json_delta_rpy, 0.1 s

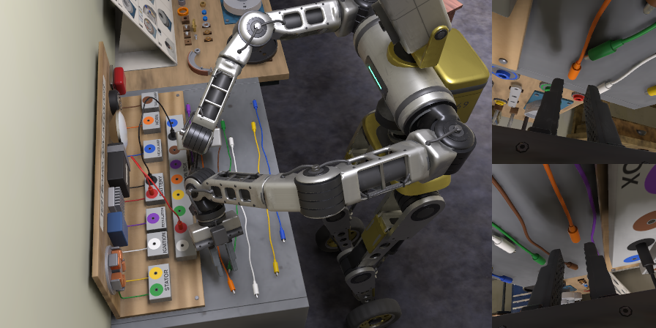R 509 -142 49, -9 -62 -78, 99 -14 0, 23. L 525 244 49, -9 62 -78, -99 -14 0, 23. Base. Camera 600 775 1174, -14 -58 -81, -97 24 -1

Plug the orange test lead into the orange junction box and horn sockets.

{"right": {"position": {"x": -0.3, "y": -5.1, "z": -4.0}, "rotation": {"roll": -2.4, "pitch": 0.4, "yaw": -0.3}}, "left": {"position": {"x": -1.2, "y": 5.3, "z": -3.7}, "rotation": {"roll": 2.4, "pitch": 0.4, "yaw": -0.4}}}
